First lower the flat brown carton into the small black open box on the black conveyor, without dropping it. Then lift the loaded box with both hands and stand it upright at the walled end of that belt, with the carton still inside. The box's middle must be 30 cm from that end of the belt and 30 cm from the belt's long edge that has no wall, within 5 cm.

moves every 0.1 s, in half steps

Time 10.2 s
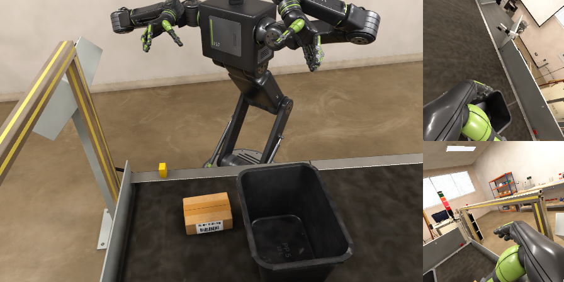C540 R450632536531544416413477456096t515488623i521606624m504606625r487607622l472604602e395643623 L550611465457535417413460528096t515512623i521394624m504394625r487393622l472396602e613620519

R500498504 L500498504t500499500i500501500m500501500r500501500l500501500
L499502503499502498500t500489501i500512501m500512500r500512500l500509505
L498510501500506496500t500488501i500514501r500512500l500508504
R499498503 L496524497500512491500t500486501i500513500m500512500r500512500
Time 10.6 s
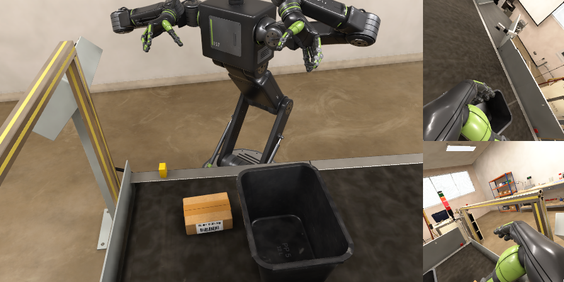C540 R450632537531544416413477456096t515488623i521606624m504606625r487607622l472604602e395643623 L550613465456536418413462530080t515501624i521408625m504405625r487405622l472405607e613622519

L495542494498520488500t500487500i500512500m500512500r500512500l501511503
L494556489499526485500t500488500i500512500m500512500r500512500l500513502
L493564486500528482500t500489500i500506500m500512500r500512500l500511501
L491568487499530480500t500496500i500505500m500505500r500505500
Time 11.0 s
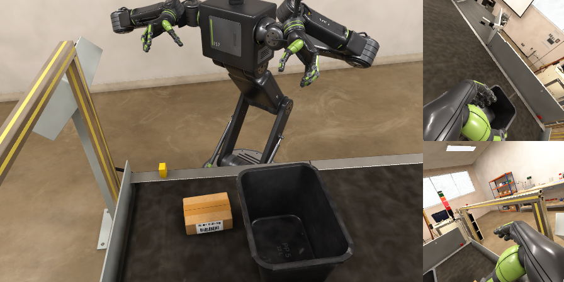C540 R450632536531544416413477456096t515488623i521606624m504606625r487607622l472604602e395643623 L548627462445542428417473548052t515486625i521419625m504420625r488420622l473420610e614639515

L491570487498532479500t500497500m500504500r500504500
L491570487498532479500t500501500i500501500m500501500
L491568487498530479500t500490499i500505499m500504499e489602517
L491568487498530479500t500499500i500501500m500501500
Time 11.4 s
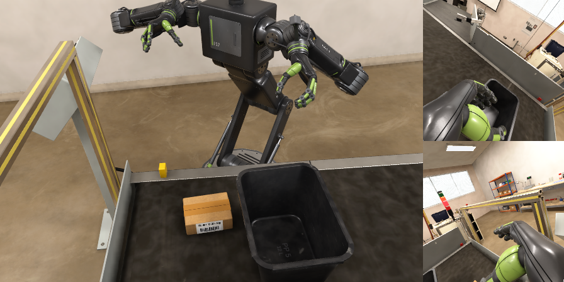C540 R450632536531544416413477456096t515488623i521606624m504606625r487607622l472604602e395643623 L546643459437551442427486567043t515481624i521424625m504423625r488422622l473420610e611665516

L491570487500532478500t500490499i500506500m500503500
L490570485501530479500t500503500i500499500m500499500
L490568485499530480500i500498500
L490568485498532479500m500499500
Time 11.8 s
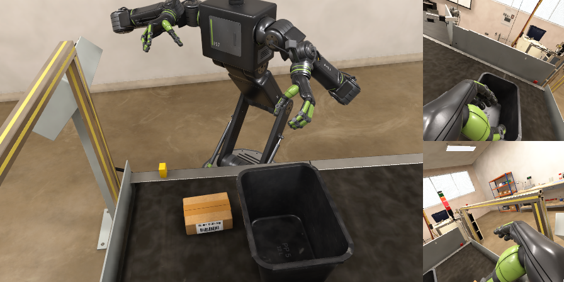C540 R450632536531544416413477456096t515488623i521606624m504606625r487607622l472604602e395643623 L543659455434561457444496583044t515482624i521423625m504423625r488422622l473420610e610680523

L491568487498532479500e508530537
L489568488499530480500e510520531
L490568485499530480500e509514525
L490568485499532480500e509508518
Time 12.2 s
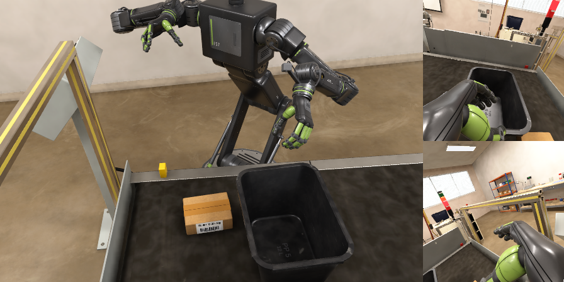C540 R450632536531544416413477456096t515488623i521606624m504606625r487607622l472604602e395643623 L541673453435570471462503593046t515483624i521423625m504423625r488422622l473420610e612685530

L488568486498532479500e508500511
L489564488499528480500e507494505
L490554489498524483500
L492540493498518488500
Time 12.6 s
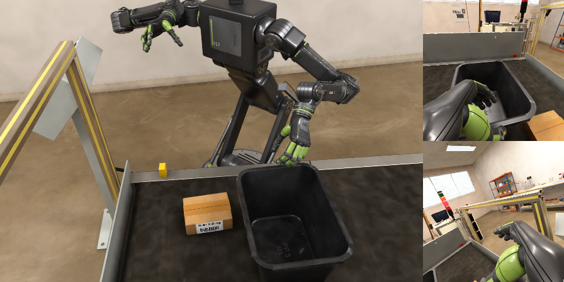C540 R450632536531544416413477456096t515488623i521606624m504606625r487607622l472604602e395643623 L539689449442580485486509599046t515484624i521423625m504423625r488422622l473420610e613684531

L495524498501512493500
L498510501500506496500
hold
hold
hold
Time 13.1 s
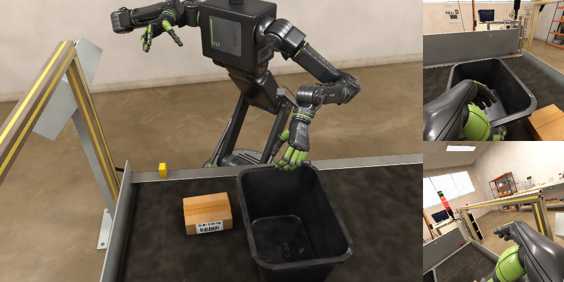C540 R450632536531544416413477456096t515488623i521606624m504606625r487607622l472604602e395643623 L539692449444582487490509599046t515484624i521423625m504423625r488422622l473420610e614684531

hold
hold
L498494505
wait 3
L500504500
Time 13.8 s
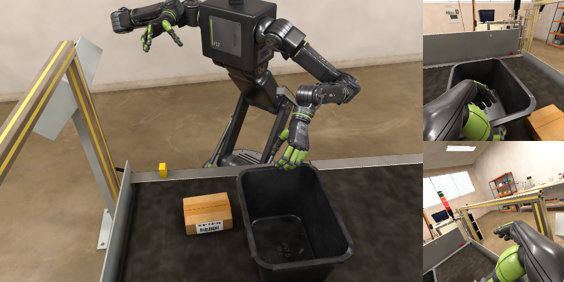C540 R450632536531544416413477456096t515488623i521606624m504606625r487607622l472604602e395643623 L539691449444582487490509599046t515484624i521423625m504423625r488422622l473420610e614684531

L501512497
L501526497
L500538496t500494500i500506500m500506500r500506500l500504500
L500544496t500488500i500512500m500512500r500512500l500510500
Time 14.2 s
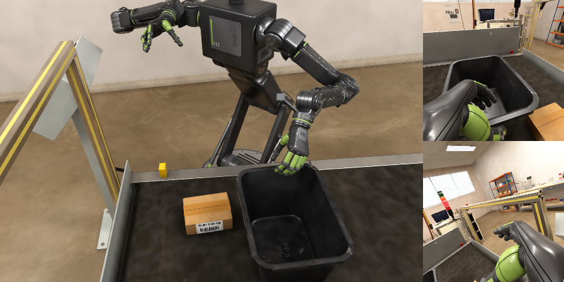C540 R450632536531544416413477456096t515488623i521606624m504606625r487607622l472604602e395643623 L539697448444582487490509599043t515482624i521424625m504424625r488423622l473421610e613686532

L500544496500502500500t500488500i500512500m500512500r500512500
L501536497t500497500i500502500m500501500r500506500l500507499
L503524496t501485496i500505498m500501499r500503500l500504499
L501512497t503471489i499512495m500505497
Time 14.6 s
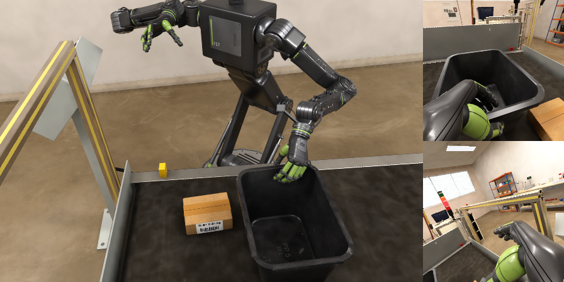C540 R450632536531544416413477456096t515488623i521606624m504606625r487607622l472604602e395643623 L539706446444582488491508599023t515472624i521434625m504432625r488434622l473432609e612688534

L500504500t505461481i499521492m500513495r500504500l500504500
Lt504471486i499516495m500510497
Lt502484492r500504500l500504500
Lt501490496i500512497m500504500l500503500
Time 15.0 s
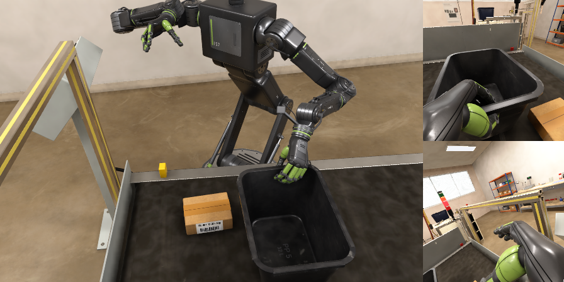C540 R450632536531544416413477456096t515488623i521606624m504606625r487607622l472604602e395643623 L539706446443582487491509599000t516454618i520441623m504440623r488438622l473436609e612689534

Lt502485493i500515495m501505499
Lt503479489i500516493m501506498r501506498
Lt504475487i500519492m501508497l500503500
hold
Lm500508497
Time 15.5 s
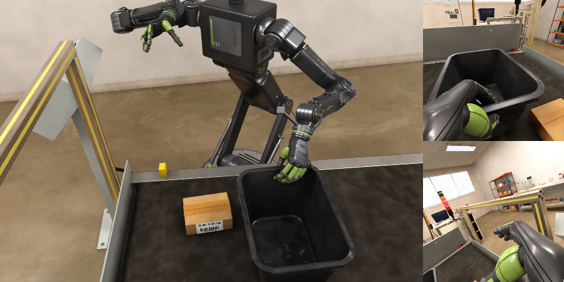C540 R450632536531544416413477456096t515488623i521606624m504606625r487607622l472604602e395643623 L539707446444581486490510599000t517455619i522442624m505441623r488440622l472440609e612689534

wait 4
L497498504
hold
hold
hold
L506498511504506500500
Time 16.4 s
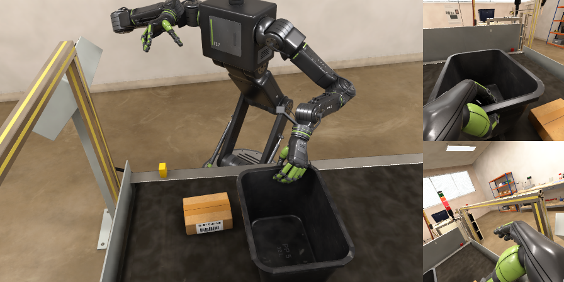C540 R450632536531544416413477456096t515488623i521606624m504606625r487607622l472604602e395643623 L539707446444581486491510599000t517455619i522442624m504441624r488440622l472440609e612690534

L516498521504510500500t504475487i498520491l501502500
L524496542503516501500
L529496559503520501500
L530496575504520500500
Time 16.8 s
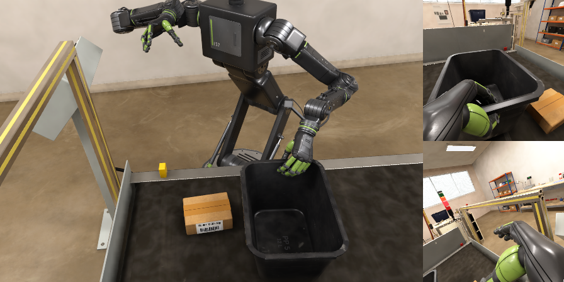C540 R450632536531544416413477456096t515488623i521606624m504606625r487607622l472604602e395643623 L545707456442581492502511599000t517455620i522442624m504441624r488440622l473440609e616689543

L528496580504518500500e531492563
L526498584504514500500e527492569
L525498582504512500500e519494571
L526496579504512500500e515494571
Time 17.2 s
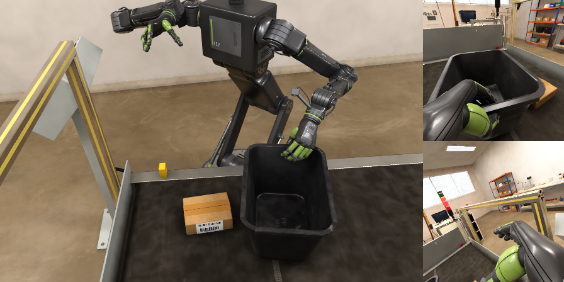C540 R450632537531544416413477456096t515488623i521606624m504606625r487607622l472604602e395643623 L550707474442581498511511599000t517455620i522442624m504441624r488440622l473440609e621689559

L523498574504512500500
L516498557
L510498536505506497500m500509496r500504499
L505498518
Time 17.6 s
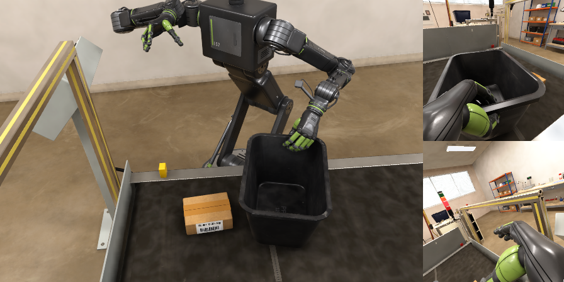C540 R450632537531544416413476456096t515488623i521606624m504606625r487607622l472604602e395643623 L554707484442582501516510598000t517456620i522442624m504441624r488440622l473440609e623688572

hold
hold
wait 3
L497500499
Lt505475486i498521490
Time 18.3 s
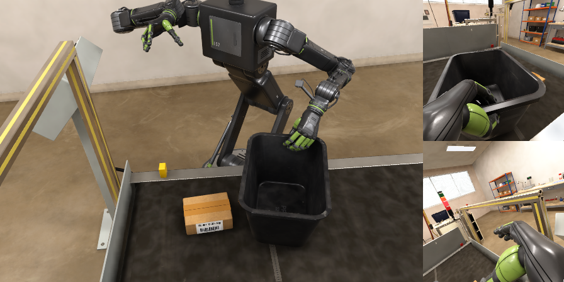C540 R450632537531544416413476456096t515488623i521606624m504606625r487607622l472604602e395643623 L554706484442581501516510598000t517456620i522443624m504441623r488440622l473440609e623688572

hold
hold
L499500498504500500500i502519491
hold
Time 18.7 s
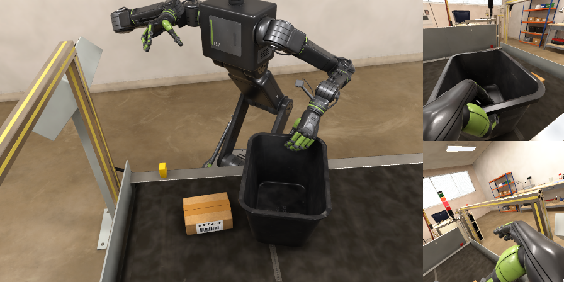C540 R450632537531544416413476456096t515488623i521606624m504606625r487607622l472604602e395643623 L554706484441581501516511598000t516456620i516443623m504441623r488441622l473440609e623688572

Lt505483492i503512495m501507497
Lt503495500i503497500m500495500r500499500l500501500
Lt500531507i502463500m500468501r499478502l498490501
Lt499568495i502436490m499446495r497452495l495465497
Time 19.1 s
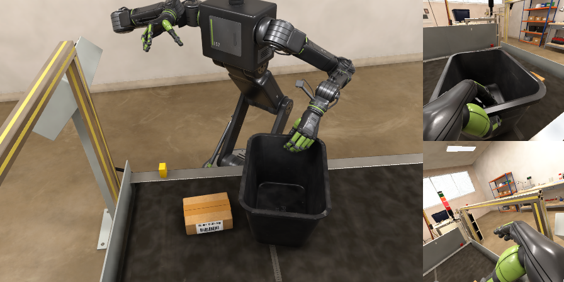C540 R450632537531544416413476456096t515488623i521606624m504606625r487607622l472604602e395643623 L554707484442581502516510598017t517463623i519432624m504431625r487434623l472438610e623688572

Lt502568488i502440484m500443487r500444488l496446483
L498498501t498546481r501456484l499451475
Lt498519487i501488491l501472478
Lt498507494i500496496m500492494r501491494l501489489
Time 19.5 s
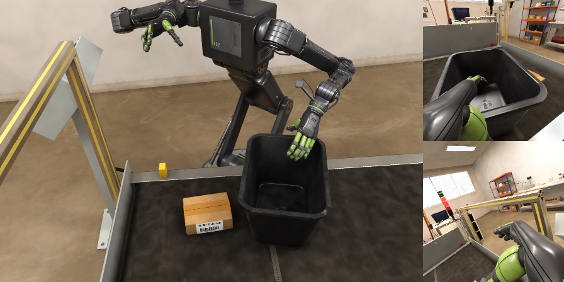C540 R450632537531544416413476456096t515488623i521606624m504606625r487607622l472604602e395643623 L554707484442581503517509598096t515534608i521372608m504374612r487373608l469378587e623688571

Lt500503497r500495495l501496495
R498500501501500497500t500511501i500489501m500488500r500488500l500491504 L499496503
R498500501502500495500 L500492504r500498498l500499499
R498502501504498487500t500513501i500487500m500488500r500489500l500494503 L498482505
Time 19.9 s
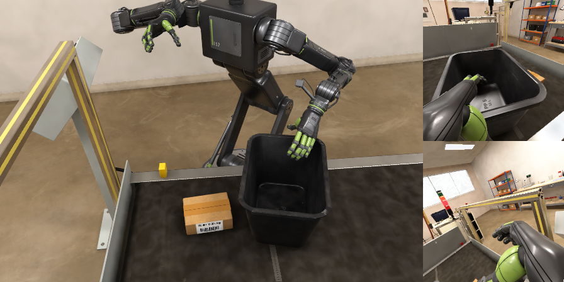C540 R450632536532544416413480456082t515498624i521595625m504595625r488596622l472596606e395643623 L554706485442581503516508598096t515536607i521371607m504370608r487369604l469375583e623688572

R498504501509498479500t500512500i500489500m500488500r500488500l501492503 L499470507
R496506500511498474500t500512500i500488500m500488500r500488500l501486503 L497456506e498502492
R495508498513498468500t500511500i500488500m500488500r500489500l500489502 L491444505498500501500e488516481
R495510498514498466500t500504500i500498500m500499500l500494500 L474444498494502505500e488518472
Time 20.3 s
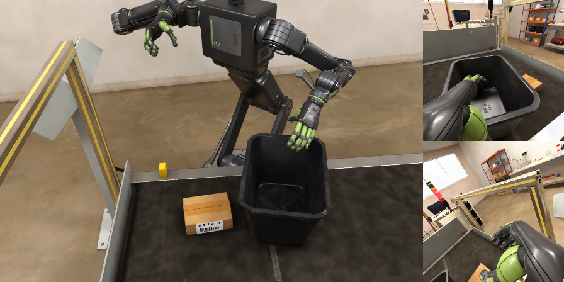C540 R450634536543543421412503453053t515512625i521580625m504581625r488581622l472583609e395644624 L553696485441581502516510598096t515536607i521371607m504370608r487369604l469375583e622688570

R497508499513500464500t501518498i500492499m500496499r500495500l500496500 L451456492492502511500
R497508499515502465500t500503500i500498500m500496500 L427472486489500513500
R496508497515502465500t500504500i500496500m500497500 L408488480489500513500
R497506499514502466500t499495500i500501500m500498500 L399496476491498509500
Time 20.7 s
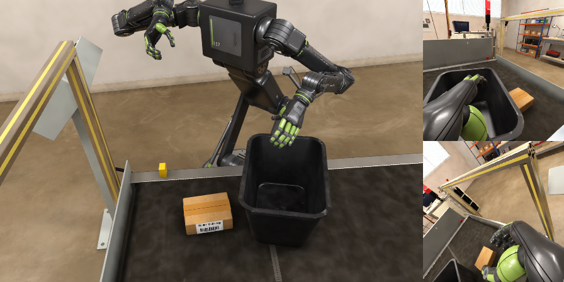C540 R450636536553538425416532456043t515519624i521576625m504578625r488578622l473580609e395646624 L536691481434575496516518597096t515536607i521371607m504370608r487369604l469375583e619692560

R497508499514504466500t500497500 L396500473493494504500
R497508499514506466500i500501500 L397502472495492496500
R497508499514506466500 L404504471501492488500
R498506501514506466500 L410506470503490485500
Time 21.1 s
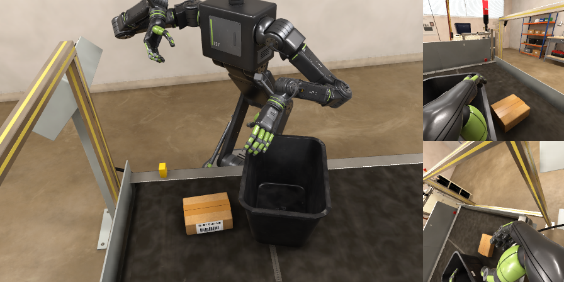C540 R450637535559531426426557465046t515517624i521577625m504577625r488578622l473580609e395649623 L514692474438578492511519598096t515536607i521371607m504370608r487369604l469375583e610694538

R498506501514508466500 L415510472503490480500
R499508503515508468500 L422516471504490478500
R499506503515508468500 L422524468504490473500
R501506502514510466500 L422536464507490469500
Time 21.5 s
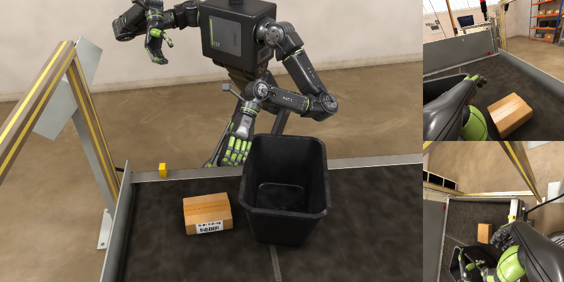C540 R450639534562524425441578477046t515517624i521577625m504577625r488578622l473580609e395651622 L497698466455589491506513599096t515536607i521371607m504370608r487369604l469375583e591693516

R501506502515510468500 L424548458507492469500
R501506502515510468500 L430558457509492470500
R501506502515512468500 L442566454511490469500
R503508501515512468500 L455572449514488470500
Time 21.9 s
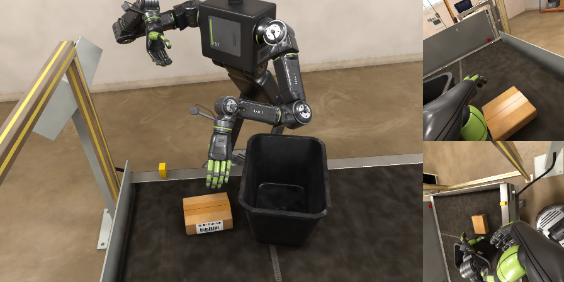C540 R450641534560517422461592491046t515517624i521577625m504577625r488578622l473580609e396653622 L484712456477597497501504600096t515536607i521371607m504370608r487369604l469375583e566694508

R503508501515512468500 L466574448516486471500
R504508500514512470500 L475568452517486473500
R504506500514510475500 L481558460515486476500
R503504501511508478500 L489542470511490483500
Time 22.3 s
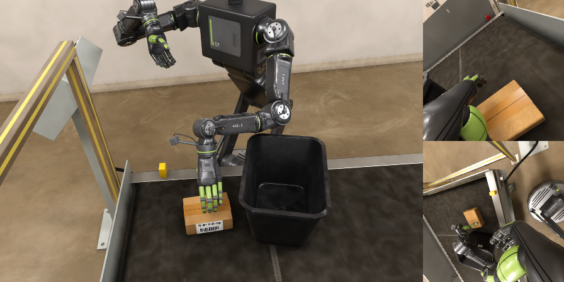C540 R450642533557513419482598504046t515517624i521577625m504577625r488578622l473580609e396655621 L479726446496600508490491599096t515536607i521371607m504370608r487369604l469375583e547691506

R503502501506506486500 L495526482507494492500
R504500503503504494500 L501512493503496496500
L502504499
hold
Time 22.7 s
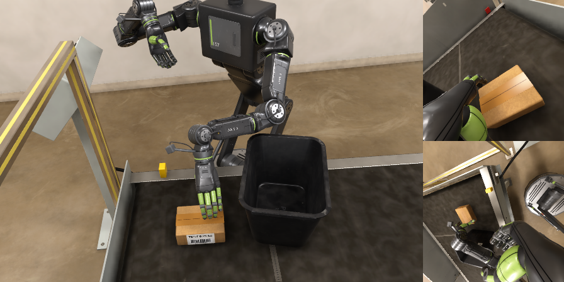C540 R451643533555513418487599506046t515517624i521577625m504577625r488578622l473580609e397656620 L479728444499599510488489599096t515536607i521371607m504370608r487369604l469375583e541689505

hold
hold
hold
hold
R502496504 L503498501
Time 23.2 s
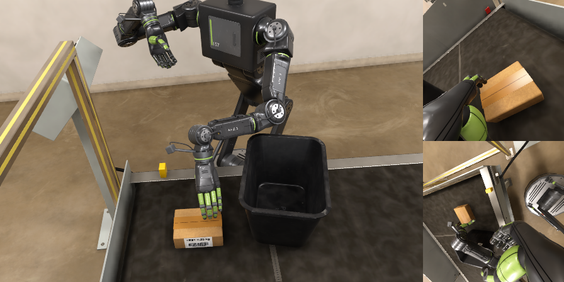C540 R451643533555513418487599506046t515517624i521577625m504577625r488578622l473580609e397656620 L479729444499599510488490599096t515536607i521371607m504370608r487369604l469375583e541689505

hold
hold
hold
L499498494501502502500
L494500480500504504500
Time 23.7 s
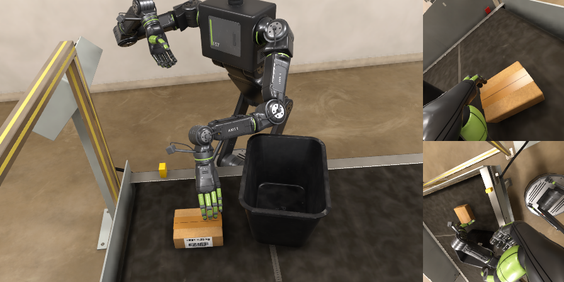C540 R451643533555513418487599506046t515517624i521577625m504577625r488578622l473580609e397656620 L479729443498599511488489599096t515536607i521371607m504370608r487369604l469375583e541689505

L484504465499506507500
L478508453498508510500
L479518452499510512500
L483528459498508510500
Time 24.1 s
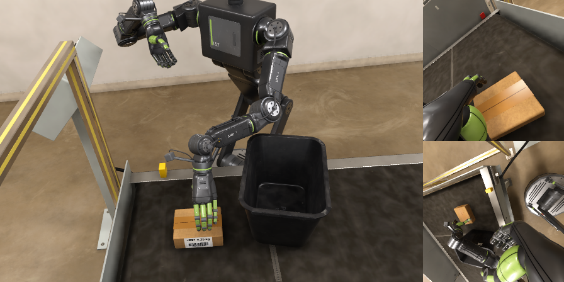C540 R451643533555513418487599506046t515517624i521577625m504577625r488578622l473580609e397656620 L475731435493599511494489599096t515536607i521371607m504370608r487369604l469375583e536685504

R502498504 L490538476497504508500
L495542491497502504500
L499538498
L500528500
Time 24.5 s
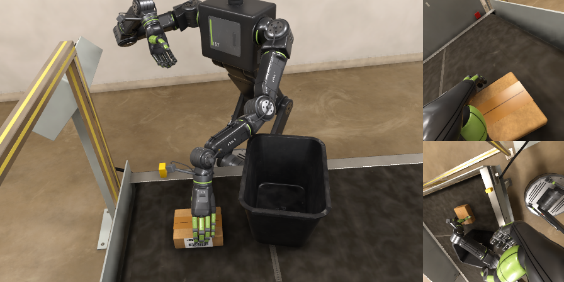C540 R451643534555513418487599506046t515517624i521577625m504577625r488578622l473580609e396656621 L473741430490599511498489599096t515536607i521371607m504370608r487369604l469375583e531684505

L501516502
L502508504
L502502504
hold
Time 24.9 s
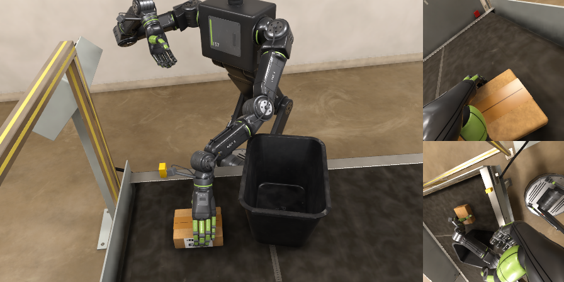C540 R451643534555513418487599506046t515517624i521577625m504577625r488578622l473580609e396656621 L473744430490599510498489599096t515536607i521371607m504370608r487369604l469375583e531684505

hold
Lt500496504i500505505m500505505r500505505l501504505
Lt500495505
Lm500505504r500505504l501505505
Lt500497503i500505504m500505504r500506504l501505505
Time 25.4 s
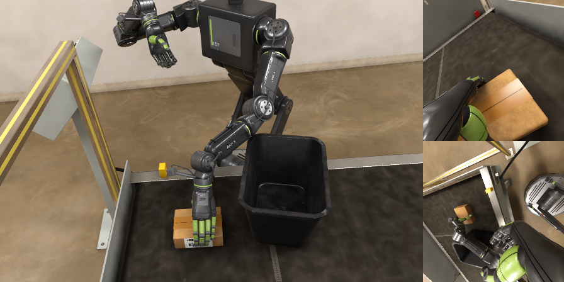C540 R451643534555513418487599506046t515517624i521577625m504577625r488578622l473580609e396656621 L473744430490599510498489599096t515532611i521375611m504375613r488374609l471379589e531684505

Lt500498502i500505504m500505504r500505504
Lt500497502i500499500m500505504r500504504l500498498
Lt500497502m500505504r500504503
Lt500497502m500505504r500506504
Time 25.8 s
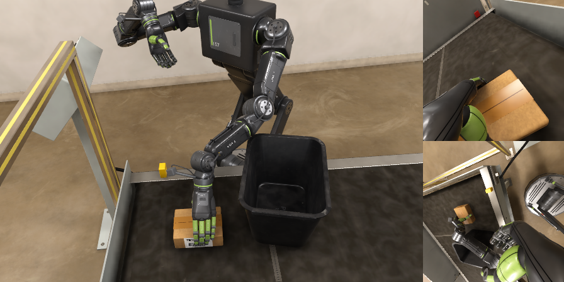C540 R451643533555513418487599506046t515517624i521577625m504577625r488578622l473580609e396656621 L473743429490599510498490599096t515528614i521375612m504380617r488379613l471380589e531684505

Lt500497502m500500499r500501500
Lt500497502l500499499
Lt500497502
hold
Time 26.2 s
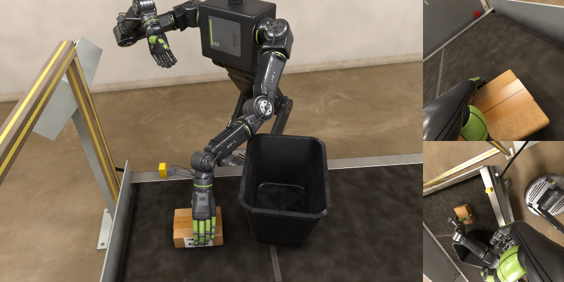C540 R451643534555513418487599506046t515517624i521577625m504577625r488578622l473580609e396656621 L473744430490599510498489599096t515523617i521375612m504380616r488380613l470378587e531684505

Lt500498501
Lt500498501
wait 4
Li500504502
Lt500492502i500509504m500503501r500501501
Lt501481506i500513506m500506502r500503501l500501501
Lt501473506i500516506m500509502r500504502
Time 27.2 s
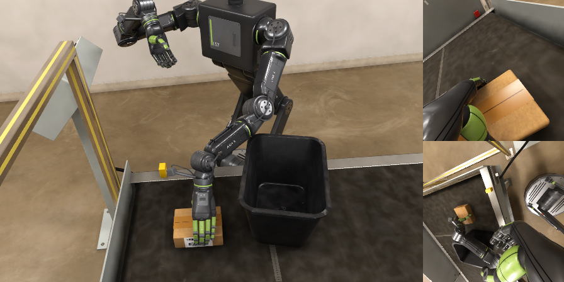C540 R451643534555513418487599506046t515517624i521577625m504577625r488578622l473580609e396656621 L473744430490599510498489599096t515518619i521381615m504382617r488381614l471378588e531684505

Lt501475506i500513506m500508502r500504502
hold
Li499512505m500508502r500504502
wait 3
R501500502502500495500 L502496504
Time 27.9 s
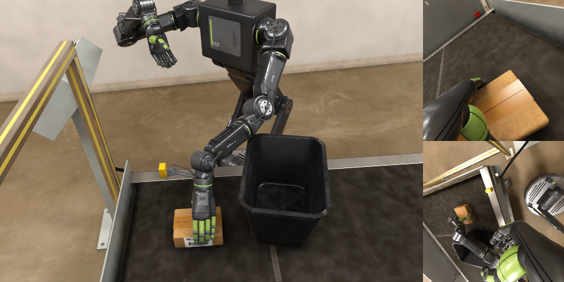C540 R451643534555513418487599506046t515517624i521577625m504577625r488578622l473580609e396656621 L473743430490599510498490599096t515514620i521383615m504383618r488383615l471379588e531684505

R503500501504504491500 L502492504
R503502501508508485500 L501484502
R504506500511510478500 L501472502
R504510500513512473500 L501452502500504500500
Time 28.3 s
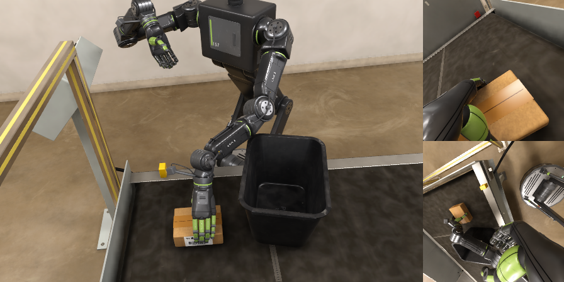C540 R451644533552511416499599513046t515517624i521577625m504577625r488578622l473580609e397657620 L473741430490599510498489599096t516514620i521383615m504383618r487383615l471379588e532684505

R506510499515514472500 L501432502500510500500t499479505i500512505
R506510499516514471500 L500414500500520500500
R506512499516514469500 L500404500500528500500
R506512499516516469500 L501402502502534499500e518462475
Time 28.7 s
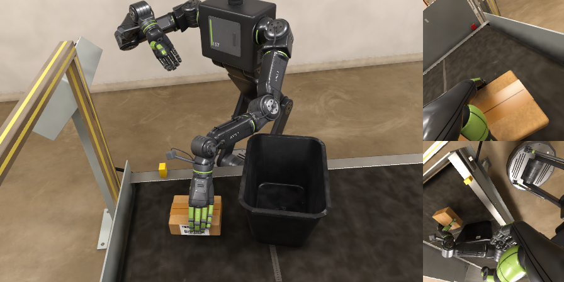C540 R452647532546511412523595523046t515517624i521577625m504577625r488578622l473580609e397661620 L473725429491599512511489599096t515514620i521383616m504383618r487383615l471379588e536681502

R506512499518516470500 L501402502502536499500
R507514496518516470500 L501404502502538499500
R509516495516516471500 L499404503500538500500
R507516496516516471500 L498404501500538500500
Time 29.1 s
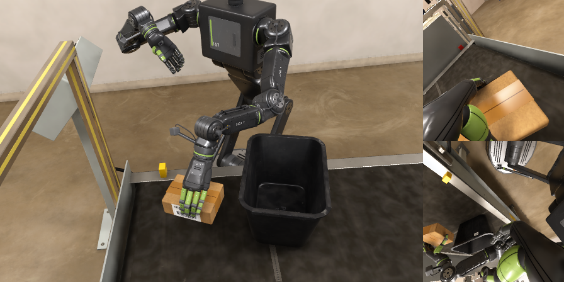C540 R453650530537514408546583531046t515517624i521577625m504577625r488578622l473580609e398664620 L473704430496599514539488591096t515514620i521383616m504383618r488383615l471379588e538672497

R507516496516516471500 L501404502502538499500
R509518495516516471500 L509412504502536499500
R512520496516516471500 L520426508500536500500
R511520494516516471500 L544448511500538500500
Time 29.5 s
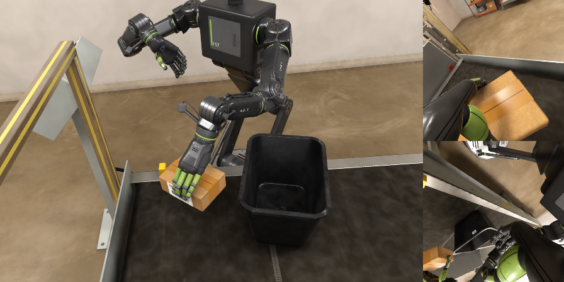C540 R454654529530518406565568534046t515517624i521577625m504577625r488578622l473580609e399668620 L474688430500599515560487579096t515514620i521383616m504383618r488383615l471379588e538662494

R511520494516516471500 L566470515502538499500
R512522494516516471500 L582488518502536499500
R513524491516516471500 L588496522502536499500
R513526491516516471500 L591498522502538499500
